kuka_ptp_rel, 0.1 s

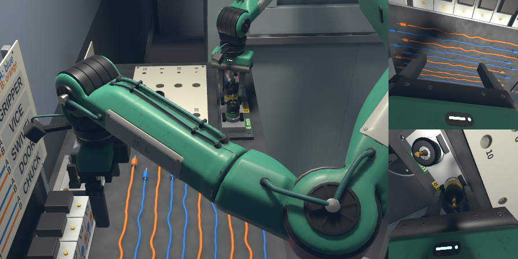R joints 18 62 -58 115 47 -72 -20, 378 -331 937, 0 0 -100, 95 -31 0, 47. L joints 49 41 -49 92 60 -100 37, 619 296 1117, 0 0 -100, 0 -100 0, 110. Torso joints 902. Base. Camera 456 890 1676, 2 -81 -59, -100 -1 -2

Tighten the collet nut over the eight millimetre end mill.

R: PTP_REL {A1 1.42, A2 0.35, A3 -1.77, A4 -0.01, A5 0.33, A6 0.58, A7 -10.36}
